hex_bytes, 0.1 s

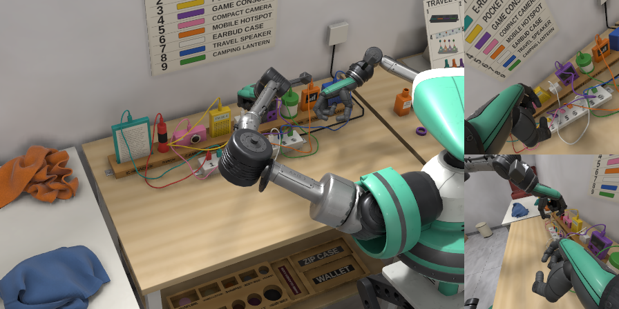R 287 1151 1400, -7 71 -71, -100 0 10, 10, tips 18 29 107, 18 65 108, 7 44 74, -10 41 66, -21 39 59. L 76 1135 1412, -4 100 2, 41 4 -91, 11, tips 17 -28 107, 17 -66 108, 7 -44 74, -10 -41 66, -21 -39 60. Base. Camera 1324, 0 67 74, 100 -1 0

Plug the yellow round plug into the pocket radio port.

800800800800800800E418008008008008008008008008008008008008008008008478768147E682C81AE0D800800800800800800800800800800800800800800800800800800
